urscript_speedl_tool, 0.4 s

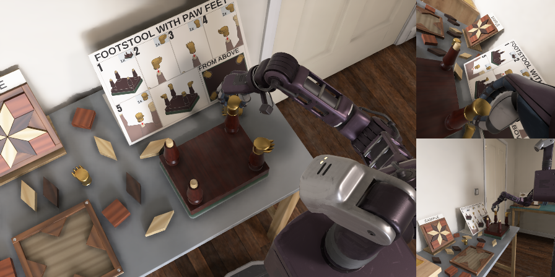R 54 1108 608, 0 100 0, -95 0 31, 26, tips 12 19 104, 20 57 105, 5 58 105, -9 36 47, -18 35 43. Base. Camera 1314, -1 91 42, 100 1 0

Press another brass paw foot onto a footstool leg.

speedl(in_tool([0.000, 0.002, 0.008, 0.00, 0.00, 0.00]), a=5)
rq_move(212)
set_thumb([-0.008, -0.068, 0.021])
set_index([0.004, 0.036, 0.011])
set_middle([0.001, 0.032, 0.011])
set_ring([0.000, 0.000, 0.000])
set_little([0.000, 0.000, 0.000])
set_base([0.000, 0.000, 0.000])
